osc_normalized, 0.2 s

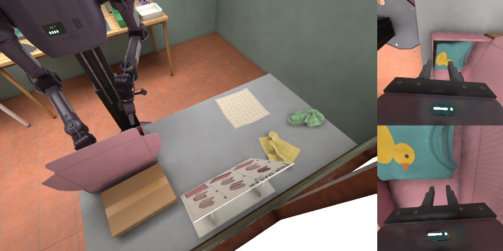R 430 -113 55, 15 11 -98, 99 1 15, 29. L 291 65 162, 21 -20 -96, 98 1 21, 40. Base. Camera 923 122 885, -52 22 -83, 45 89 -4

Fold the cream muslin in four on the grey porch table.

[0.026, -0.005, -0.103, 0.000, 0.000, 0.000, 0.48, 0.000, 0.000, 0.000, 0.000, 0.000, 0.000, 0.28, 0.000, 0.000, 0.000]
